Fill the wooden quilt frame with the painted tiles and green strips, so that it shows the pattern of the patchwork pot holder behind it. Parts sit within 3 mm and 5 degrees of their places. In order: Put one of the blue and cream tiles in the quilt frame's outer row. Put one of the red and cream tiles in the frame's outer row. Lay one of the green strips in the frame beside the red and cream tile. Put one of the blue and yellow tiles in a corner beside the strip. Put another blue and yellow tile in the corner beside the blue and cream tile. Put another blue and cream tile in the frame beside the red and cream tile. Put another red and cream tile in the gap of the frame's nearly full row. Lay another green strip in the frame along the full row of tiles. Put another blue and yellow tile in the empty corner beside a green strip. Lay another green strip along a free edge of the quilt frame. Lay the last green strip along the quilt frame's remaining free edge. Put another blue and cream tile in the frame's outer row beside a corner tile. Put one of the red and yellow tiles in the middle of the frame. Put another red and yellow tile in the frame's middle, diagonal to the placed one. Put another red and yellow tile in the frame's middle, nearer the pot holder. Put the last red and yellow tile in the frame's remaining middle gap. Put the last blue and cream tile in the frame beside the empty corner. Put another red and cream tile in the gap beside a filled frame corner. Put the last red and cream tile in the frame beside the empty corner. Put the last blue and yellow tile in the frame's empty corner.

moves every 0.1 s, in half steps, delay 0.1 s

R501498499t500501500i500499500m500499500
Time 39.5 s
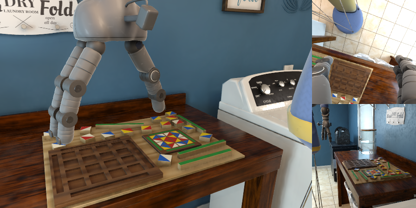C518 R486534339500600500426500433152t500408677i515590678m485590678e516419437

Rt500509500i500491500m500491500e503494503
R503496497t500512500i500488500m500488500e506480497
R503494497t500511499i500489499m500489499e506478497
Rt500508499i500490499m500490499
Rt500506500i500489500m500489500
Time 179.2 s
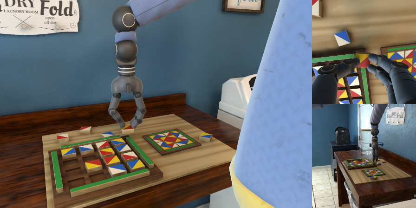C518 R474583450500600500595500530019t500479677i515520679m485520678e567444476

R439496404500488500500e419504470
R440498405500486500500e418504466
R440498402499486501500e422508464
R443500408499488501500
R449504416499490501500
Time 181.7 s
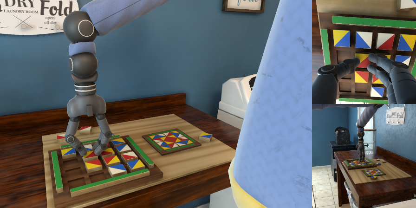C518 R451590414500600500589500546019t500478677i515520679m485520678e533452461

hold
Ri500493497
R500498497t500506498i500496498m500497499
R500496497t500500499i500501499m500502499
Rt500496500i500505500m500505500
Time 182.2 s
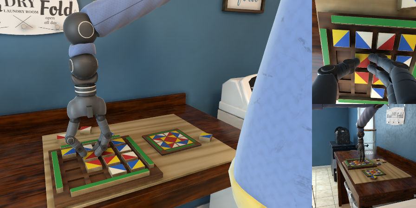C518 R451591414500600500589500546019t500478677i515520679m485520678e533452461

R501490499t500495500i500505500m500505500
R501484499
R502478510501498501500
R503478527500496500500t500500499m500499500
R505484554500494500500t500501500i500499500m500499500
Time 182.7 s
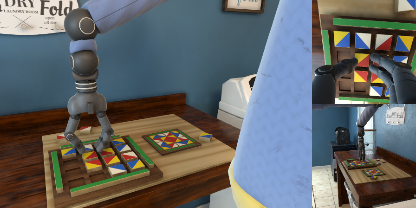C518 R451588416499600500588501547029t500474677i515525678m485525678e534451462

R506494573501492499500e525488514
R509498592501490499500e532488518
R508496602500490500500e536490520
R511500607500490500500e535496518
R509500606501490501500
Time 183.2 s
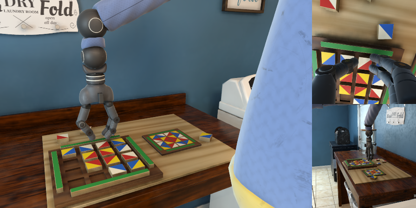C518 R453587435500600500585500553027t500475677i515524678m485524678e542447466

R507502593501490501500
R508506580501492501500
R505504556501494501500
R504502534501496499500
R501500514
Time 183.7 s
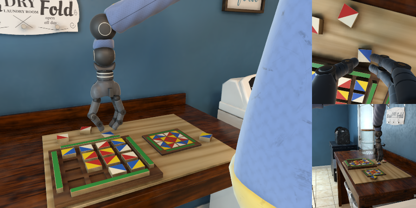C518 R455588459499600500581501559027t500475677i515524678m485524678e549446469

hold
R501498496501500501500
hold
hold
R498510496
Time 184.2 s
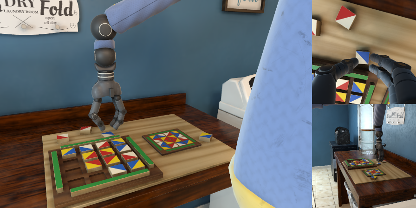C518 R455589461500600500580500560027t500475677i515524678m485524678e549446470

R497524494
R497528494
R497520497500502500500
R500510497
R501502496500500500500
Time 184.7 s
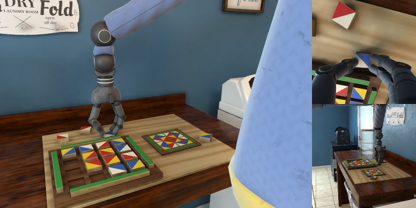C518 R455594460500600500581500559026t500475677i515524678m485524678e547450469

R503498497
Rt500499500
Rt500504500i500495500m500496500
Rt500505500m500495500
Rt500505500i500494500m500495500
Rt500505500i500494500m500495500
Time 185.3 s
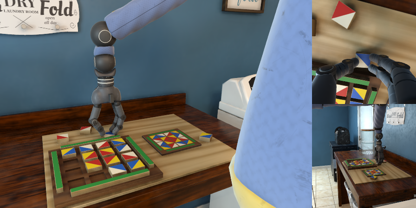C518 R455594460500600500580500560024t500476677i515522678m485522678e547450469

Rt500501500i500494500m500495500
Ri500497499m500499499
Rt500505498i500497498m500497498
Rt500509497i500495498m500495498
Rt500511496i500493497m500493498
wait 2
R500492497
R501480496
R500462494
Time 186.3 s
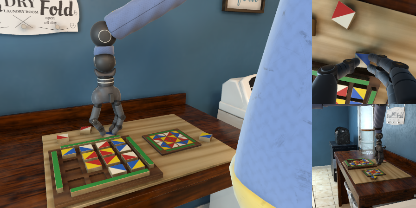C518 R455594460500600500580500560019t500478677i515519678m485519678e547450469

R498450493500502500500
R496450483500512500500
R496460469500522500500
R493478448500536500500e488504495
R490490431499550499500e478518491
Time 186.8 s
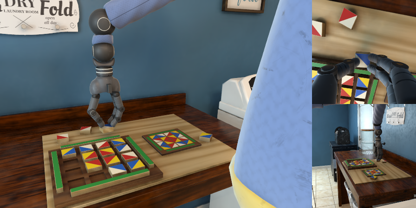C518 R454584457499600500585500553019t500478677i515519678m485519678e549445470

R489498417500558497500e474528490
R486498411501562499500e474532490
R486496411500564500500e471530487
R487498413500564500500
R489498411499564499500
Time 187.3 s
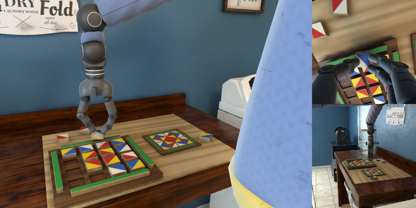C518 R451583440500600501599500510019t500478677i515519678m485519678e544449467

R487500410499564499500
R487498413500562500500
R487498413500562500500
R486498411500564500500e458522475
R486496414499564499500
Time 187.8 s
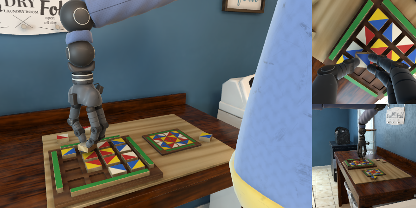C518 R448583417500600500589500455019t500478677i515519678m485519678e536458463

R488500416499560499500
R489504425500552500500e456500471
R492512441501540499500e459498471
R492516461500528500500e472512480
R498520479499516499500
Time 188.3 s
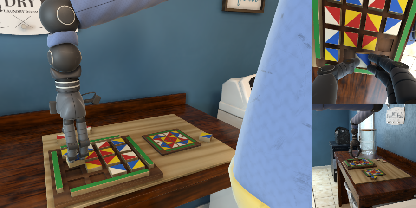C518 R444584396500600501552501415019t500478677i515519678m485519678e524460456

R501514493
R503506497
R500500497
hold
hold
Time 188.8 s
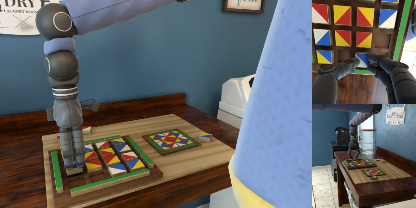C518 R444588394501600500546500411019t500478677i515519678m485519678e523463455

R500502497
R499508499
R499510499
R500510497
R501508496
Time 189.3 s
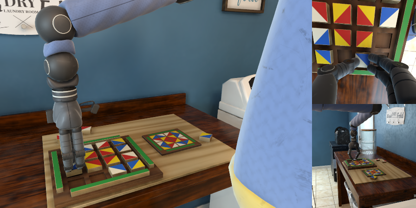C518 R444589394501600500546500411019t500478677i515519678m485519678e523464454

R501508496
R500506497
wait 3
Rt500508497i500493498m500494498
R500496497t500503499i500498499m500498499
Rt500497499i500503499m500504499
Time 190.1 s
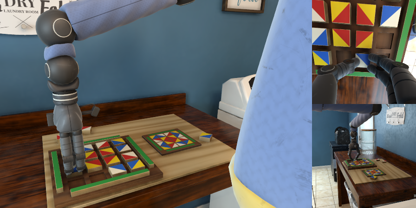C518 R444591394501600500546500411019t500478677i515520678m485520679e523465454

R500494497t500495500i500505500m500505500
R500490497t500495500i500506500m500506500
R500484500i500503500m500503500
R499480510501496501500t500499500
R496480526501488501500t500501500m500499500
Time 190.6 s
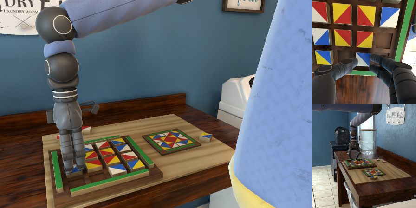C518 R444589394500600500546500411029t500473677i515525678m485525678e523464454

R490486550500476500500
R484492574500466500500
R482496594500458500500
R481498601500454500500e519474515
R481498604501452501500e518474513
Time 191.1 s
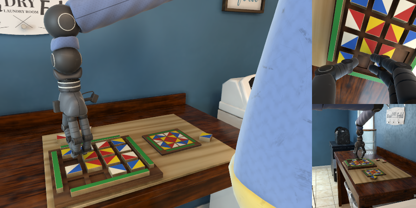C518 R441587409500600500566500425027t500474677i515525678m485524678e527459458

R478496604501452501500e512478508
R480496606501452501500e509482505
R480498606500452503500e506484503
R481496604500452503500e504484501
R479496603501452501500e493486496
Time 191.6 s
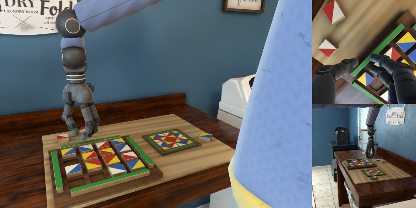C518 R436587438500600500591500459027t500474677i515525678m485524678e531452460

R479498603501454501500e488490492
R478498602501454501500
R483510593501456501500
R484504580501462501500
R490504556501474501500
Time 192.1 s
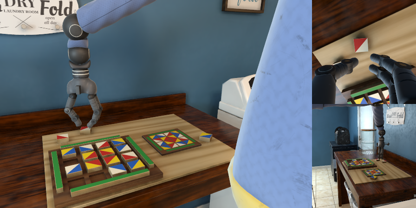C518 R430588467500600499600500504027t500474677i515525678m485524678e528449458

R494502533501484501500
R498500514
R500498503501498501500
hold
hold
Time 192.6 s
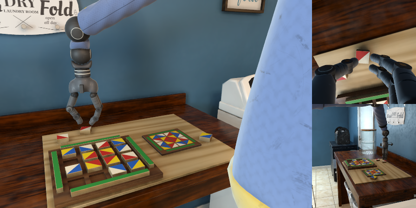C518 R429588474500600499599500514027t500474677i515525678m485524678e526450456

hold
hold
R498512496503500500500
R497524497503498500500e487534494
R498528496e487546494
R499520499e494540497
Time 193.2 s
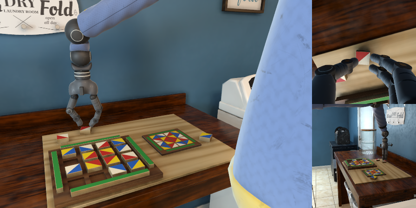C518 R429591474500600500599500515027t500474677i515525678m485524678e525452456

Re496526496
R503504497
R503498497t500504500
Rt500505500
hold
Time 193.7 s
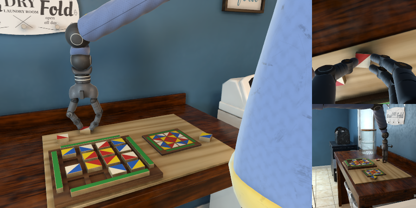C518 R429594474499600500599501515027t500475676i515525678m485524678e526456457

Rt500505500
Rt500504500
Rt500504500
Rt500501499i500498499m500498499
Rt500504498i500496499m500496499
Rt500506497i500495498m500494498
Ri500496499
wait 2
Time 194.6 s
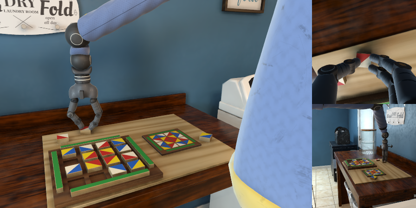C518 R429594474499600500599501515020t500480676i515523677m485522677e526456457

R501490496
R501478496
R500462497
R500450494501502499500
R503450481501510499500
R505460462499518499500
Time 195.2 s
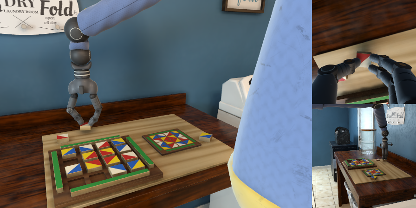C518 R429588474500600501599500514020t500481676i515523677m485522677e527452457

R507476439499530499500
R510490417499540499500
R511498405500548500500
R514498402500552500500
R512498397499552499500
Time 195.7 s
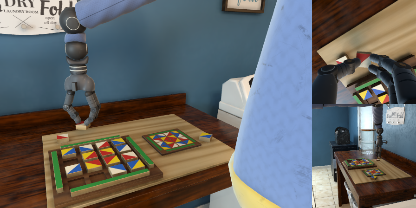C518 R431583458500600501599500485020t500481676i515523677m485522677e530451460

R512498397500552497500
R511498396500554497500
R512498397499552499500e488526495
R514498399499552499500e481504488
R514498399499552499500
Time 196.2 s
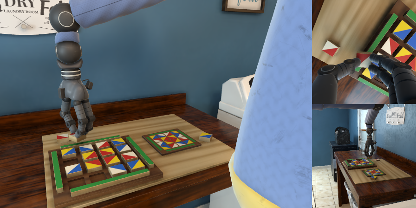C518 R434583432500600501581500442020t500481676i515523677m485522677e530457460

R510498406500548500500e475500483
R511506413499544499500
R507510433499534499500
R506518454499524499500
R502518477500512500500
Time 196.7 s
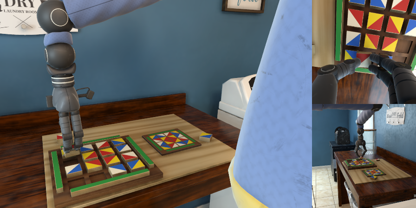C518 R437584409500600500551500414020t500481676i515523677m485522677e525458456

R501514490
hold
hold
hold
R500498497
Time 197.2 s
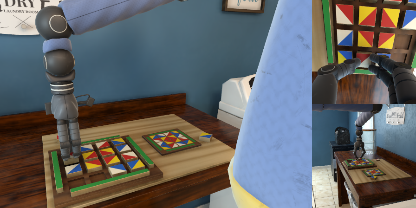C518 R437588407500600500547500412020t500481676i515523677m485522677e524461455

hold
R500502497
R501506496500502500500
R501510496
R501510499
R500508497
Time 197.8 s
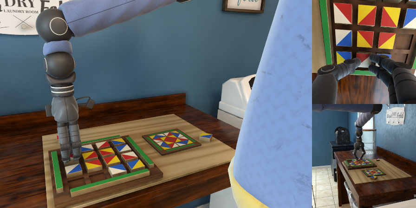C518 R437590407500600500546500411020t500481676i515523677m485522677e524463455

R500506497
R500504497
hold
hold
R500496497t500506498m500495499
Rt500503499i500498500m500497500
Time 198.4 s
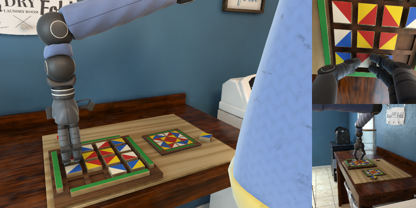C518 R437591407500600500546500411020t500481676i515523677m485523677e524464455

R500496497t500497500i500500501m500499500
R500494497t500493501i500502501m500502500
R500488497t500493501m500503500
R499484499
R495480506m500501500
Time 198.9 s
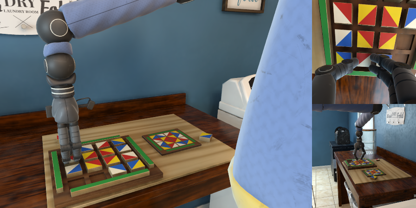C518 R437590407500600500546500411027t500475676i515524678m485524678e524463455

R488478519t500501500i500499500m500499500
R476484541500502500500t500501500i500499500m500499500
R467492560
R461498573500504500500e488498495
R454498580e485494489
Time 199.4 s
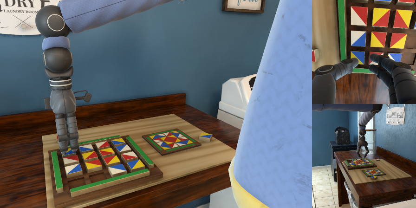C518 R432587417500600500545500411027t500475676i515524678m485524678e524461456

R453498582501504501500
R454498583501504501500
R454502583501504501500
R454500583
R458504573501504501500
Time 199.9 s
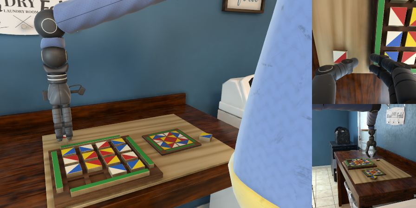C518 R420587439501600499542499409027t500475676i515524678m485524678e520461452

R465504563
R477506544i500501500
R484502526
R493500510
hold
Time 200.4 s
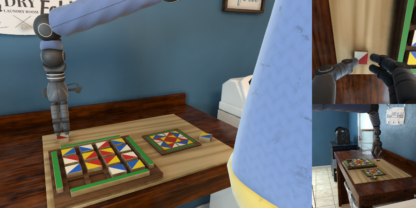C518 R412589453500600499541499409027t500475677i515524678m485524678e514463448

hold
hold
hold
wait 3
R499510499
R497522500
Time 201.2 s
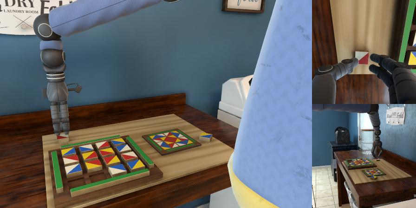C518 R412589453500600500541500409027t500475677i515524678m485524678e514463447

R499526499
R497520497
R500510497
hold
Rt500499500
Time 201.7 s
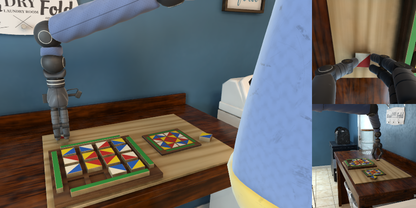C518 R412594453500600500541500409027t500475676i515524678m485524678e513467446

hold
Rt500504500i500495500m500495500
hold
Ri500495500m500495500
Rt500504500i500494500m500495500
Rt500499500m500495500
